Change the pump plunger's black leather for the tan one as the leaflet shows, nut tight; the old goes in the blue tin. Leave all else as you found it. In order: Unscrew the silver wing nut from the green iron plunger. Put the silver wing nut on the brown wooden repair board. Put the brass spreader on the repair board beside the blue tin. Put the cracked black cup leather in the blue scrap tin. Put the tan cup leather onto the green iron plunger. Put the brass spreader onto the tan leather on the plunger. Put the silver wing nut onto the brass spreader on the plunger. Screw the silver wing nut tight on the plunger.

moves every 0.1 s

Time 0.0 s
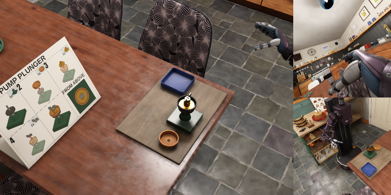C548 R604709514402510518512457590081t513490603i518589604m503590605r489590602l476588586e690752453

R499500499
B498497504
B492488513
B485476526
B478464539
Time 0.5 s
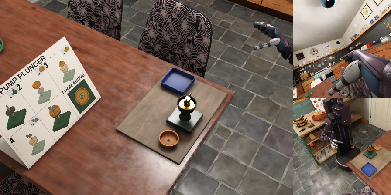C548 R604709515401510513507457590081t513490603i518589604m503590605r489590602l476588586e692752457

B472455549
B468449556
B467446559
B467445560
B470448556
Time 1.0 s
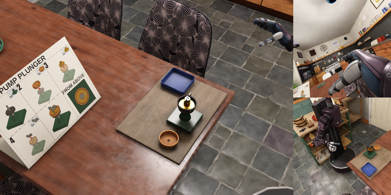C548 R607709520401510495491457590081t513490603i518589604m503590605r489590602l476588586e704752480

B473456548
B478465539
B485476526
B493488513
hold
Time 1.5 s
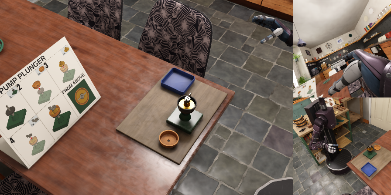C548 R608709524402510482480457588081t513490603i518589604m503590605r489590602l476588586e709752496

hold
hold
hold
hold
hold
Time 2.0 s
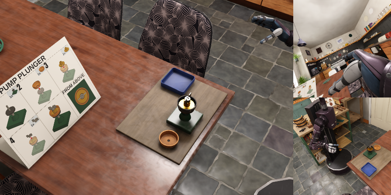C548 R608709524402510482480457588081t513490603i518589604m503590605r489590602l476588586e709752495

hold
hold
Rm500497500
Ri498500500m500480498r500487501l500496502
Ri496500500m501457483r500463494l502476506
Ri495500500m502453463r502447471l505451493
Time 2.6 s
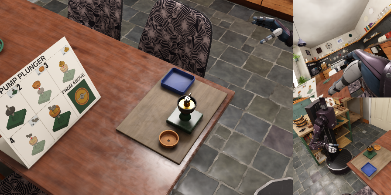C548 R607709524402510482480457588076t513490603i516589604m504568602r489575603l477581589e709752495

Rm501469463r502458456l506450470
Rm501488476r502481463l504470460
Rr501496482l501492473
Rm500499495l500500490
R499500499t500503501i500497501r500500496l500500496
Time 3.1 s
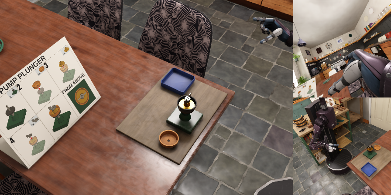C548 R608709524402510482480457588060t513489603i513587604m505537565r492533559l482532554e709752495

R493502494501499496500t500511501i500488501
R484505488501499492500t500511501i500488501
R474508480501498487500t500513500i500490500
R467511475502497483500t500508501i500495501r500500499l501500499
R464512473502497481500t500502500i500499500
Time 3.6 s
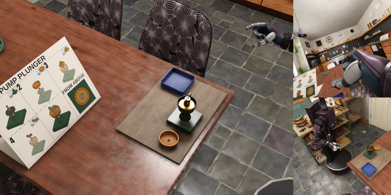C548 R600712518405523481473459587040t513503605i513574606m505537562r492534556l482532551e700752501

R463512473502497481500t500511500i500491500m500500499
R463512472502497480500t501528496i502474496m500500497r500500498l500500498
R463513472502496480500t500499499i500502499m501500500r500500501l500501500
R464512473502496481500t500492500i500509500m500500501r500500501
R466511474502496482500r500500501l500500501e449480516
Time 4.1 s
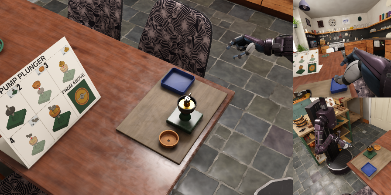C548 R581720504419554477455469584019t513517604i513562605m505537561r492534555l482533549e673748512

R469509474502496484500e460452537
R474508478502497487500e470428549
R478509484501498488500e473422542
R479509486500498488500e470433524
R477509483500498487500e464441510
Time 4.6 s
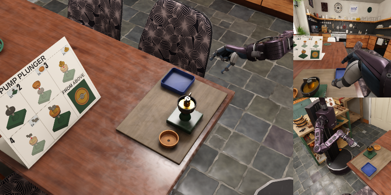C548 R566726492438574476444480581036t513506605i513573606m505537562r492534556l482533550e654718528

R474510480501498485500e459450499
R470510477501497484500e455459488
R466511475502496482500e453469479
R466511474502496483500e454475473
R470510476502497485500e461478473
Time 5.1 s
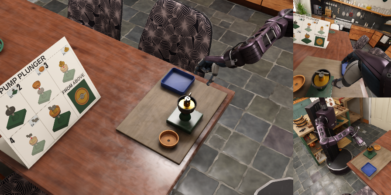C548 R551732481462589475437495578036t513506605i513573606m505537562r492534556l482533550e631699521

R480507483501498489500e473482479
R491502491
hold
hold
hold
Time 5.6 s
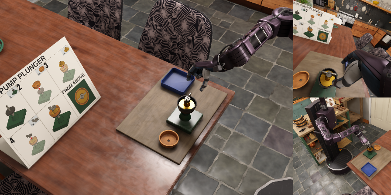C548 R546734477472593476436500576036t513506605i513573606m505537562r492534556l482533550e624694516

hold
hold
R501500498
hold
R501499498
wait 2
R504505491e498498498
R507510484e495496495
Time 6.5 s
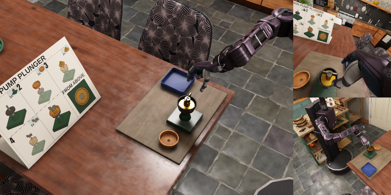C548 R546735476472593475436500576036t513506605i513573606m505537562r492534556l482533550e624694516

R510515478e492492492
R511518478e491490492
R509518482e492491492
R506516489e494495494
R503515495
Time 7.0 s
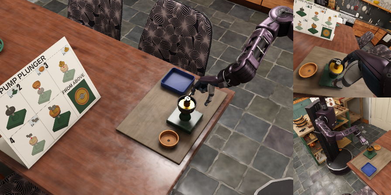C548 R550744467471593476436500576036t513506605i513573606m505537562r492534556l482533550e620690512

R501516499
R499511505
R497504510
R490499512
R483499510
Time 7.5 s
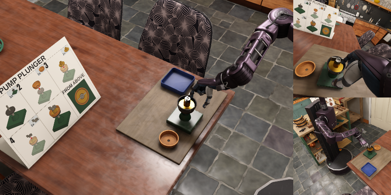C548 R549748470472593476435500576035t513506605i513570606m505537562r492534556l482533550e621693512

R478499501
R477499491i500504499
R484499479i500505499
R495499473
R507499475i501501500
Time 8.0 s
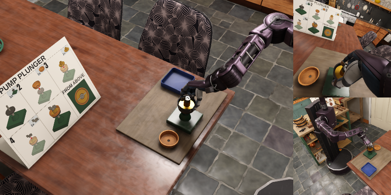C548 R540748467472593476436501577037t513506605i512575605m505537562r492534556l482533550e615694505

R516499482
R519499491i501497501
R518499498i501495501
R514500502i500494501
R509500503i499494500
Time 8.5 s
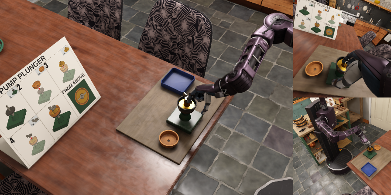C548 R548748461471593475435500576038t513506605i514576605m505537562r492534556l482533550e616694507

R505500502i499494500
Ri498495500
Re493464490
hold
R501500499500501500500
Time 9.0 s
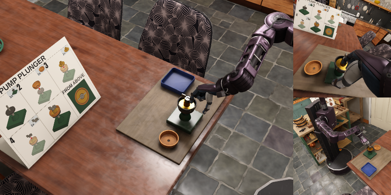C548 R549748462472593476435500576035t513506605i513571606m505537562r492534556l482533550e617694508

Ri499499500
hold
R503500502i498500500
R508500506e505491507
R508499513i498501499e506484509
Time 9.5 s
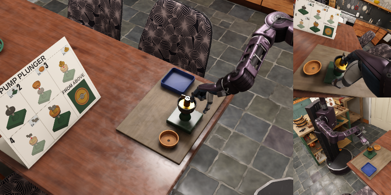C548 R550748463471593476436500577035t513506605i513571606m505537562r492534556l482533550e618693509

R504499520
R494499522
R482500518i499504500
R475500506
R474499491i500505500
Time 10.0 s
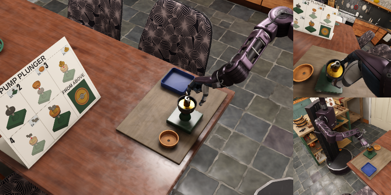C548 R545748472472593476436500577035t513506605i511570605m505537562r492534556l482533550e619691511

R482498478
R495498471i502504500
R511499473
R523499481i503498501
R528499497
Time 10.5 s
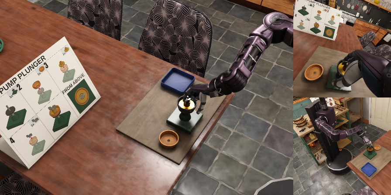C548 R543748462471593476436500577039t513506605i512579605m505537562r492534556l482533550e615692505

R525499512i501493501
R515500522i499493500
R501500527i499495500
R486500523i498499500
R475500513i498501500
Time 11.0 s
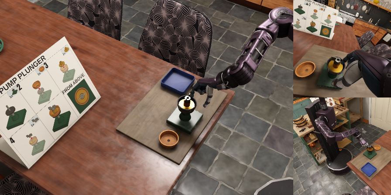C548 R549747471471593476436500576034t513506605i514568606m505537562r492534556l482533550e621692513

R473500497i498503500
R478499482i499505500
R490499473i500506500
R506499471
R520499478
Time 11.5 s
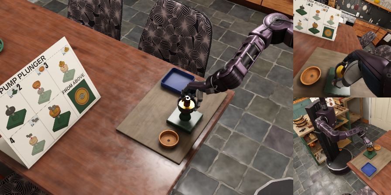C548 R541747464472593476436500577038t513506605i511576605m505537562r492534556l482533550e615693505

R528499491
R526499507i501495500
R519499520
R506500526i499495500
R490500526
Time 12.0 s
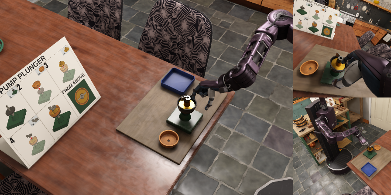C548 R551747466471593476436500576035t513506605i514571605m505537562r492534556l482533550e620694512

R478500516
R472500501i499503500
R476499486i499505500
R486499474i500506500
R501499471
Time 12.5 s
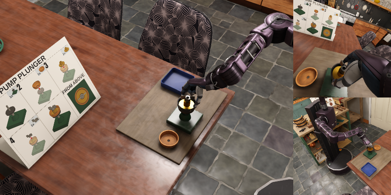C548 R540747467472593476436501577036t513506605i511574605m505537562r492534556l482533550e616695507

R516499475
R526499487i502498500
R529499502i502496501
R522499516i501495501
R510499526i499495500
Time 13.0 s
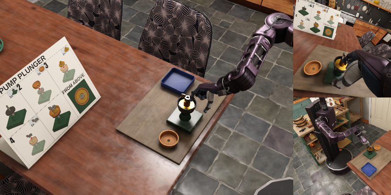C548 R550747464471593476436500577037t513506605i515574606m505537562r492534556l482533550e619695510

R495500526i498497500
R481500520
R474500506i498502500
R473500490
R482499478i500505500
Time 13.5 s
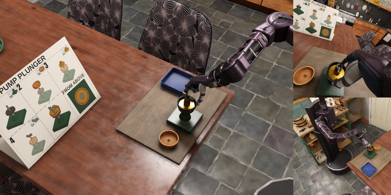C548 R542747470472593476436501577034t513506605i511569605m505537562r492534556l482533550e618696510

R496499471i501505500
R512499474
R524498482
R528498497i501496500
R525499513i501495500
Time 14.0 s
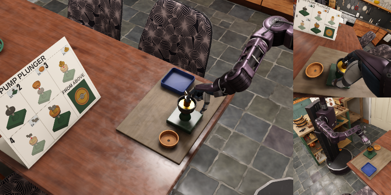C548 R548746461471593476436500577038t513506605i513577605m505537562r492534556l482533550e617697507

R514500523i500494500
R499500527
R486500522i498499500
R477500511i498502500
R476500498i499502500
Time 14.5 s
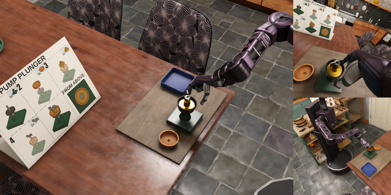C548 R546746472471593476436500577035t513506605i513570605m505537562r492534556l482533550e621697512

R482500489i500502500
R490499487
R496498489
R499499496
R500501504
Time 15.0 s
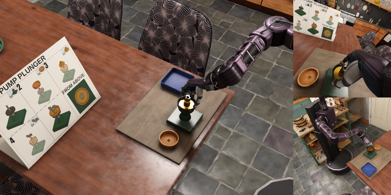C548 R540746468472593476436500577036t513506605i513572605m505537562r492534556l482533550e617698507

R501504511
R501506513e499466502
R501505510
R500500506
hold
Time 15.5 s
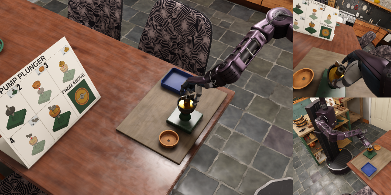C548 R540749472471593476436500577036t513506605i513572605m505537562r492534556l482533550e617690509

hold
R501499499
hold
hold
R501499499
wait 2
R501499499t500504500i500495500
hold
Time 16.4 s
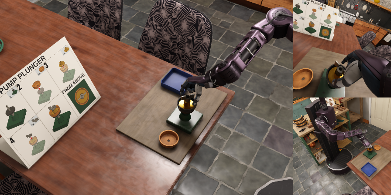C548 R541749473471593476436500577033t513508605i513570605m505537562r492534556l482533550e617690509

Ri500495500
Rt500503500i500495500
Rt500503500i500495500
Rt500504500i500495500
Rt500504500i500495500
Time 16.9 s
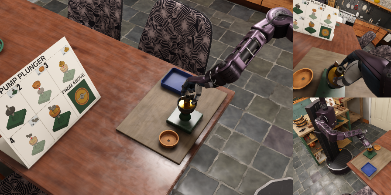C548 R541749473471593476436500577024t513513605i513563605m505537562r492534556l482533550e617690509

Rt500504500i500495500
Rt500504500i500495500
Rt500505500i500495500
Rt500505500i500495500
Rt499505500i500495500
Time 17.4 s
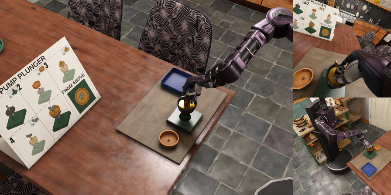C548 R541749473471593476436500577015t513519605i513556605m505537562r492534556l482533550e617690509

Rt499505500i500495500
Rt500506500i500499500
Rt500506500
Rt500506500
Rt500503499i500495499
Rt501510497i502487497m500500498r500500498l500500499
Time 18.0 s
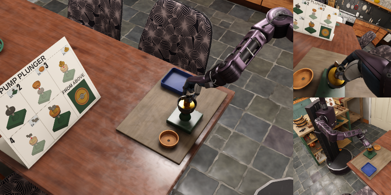C548 R541749473471593476436500577008t513525605i513556606m505537562r492534556l482533550e617690509

Rt502516494i503480493m500500497l501500498
Rt502519493i503479492r500500497
R501494499t502520493i503479492m500500497l501500498
R502485501501501500500r500500498l501500498
R507482508501502500500m500500497r500500498e505477504
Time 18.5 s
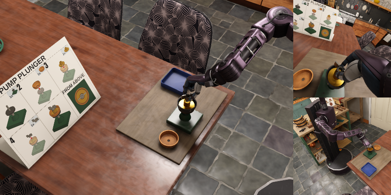C548 R541747473471593476436500577006t513526605i513553605m505537559r492534553l483533548e618688509

R513488518500503500500r500500498l500500498
R518500529500504500500
R522515536500506500500m500500498r500500498l500500498
R523530536500506500500
R520540531500506500500e516519516
